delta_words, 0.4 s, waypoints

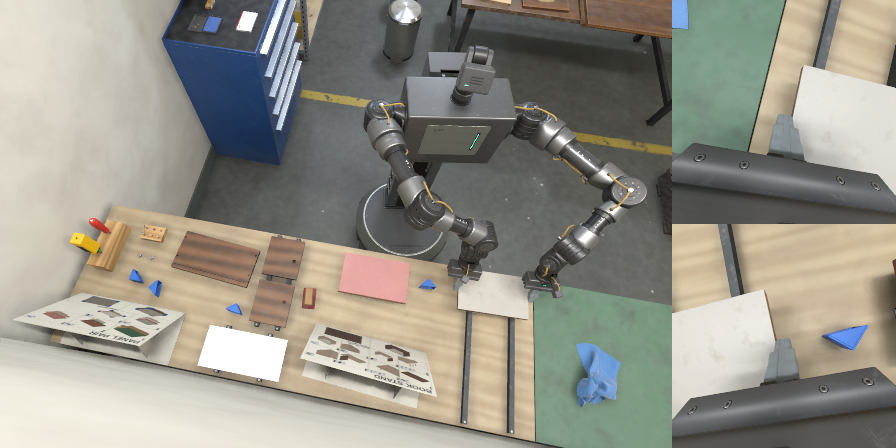R 474 1442 372, -9 90 -42, -99 -2 17, 0. L 747 1444 329, -5 91 -42, -99 1 15, 0. Base. Camera 1518, 1 92 40, 100 -1 0

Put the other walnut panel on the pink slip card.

R left 79 up 25 away 14 tipright 1 open 1 L left 92 up 25 away 13 cw 1 tipleft 1 open 1 B500500500
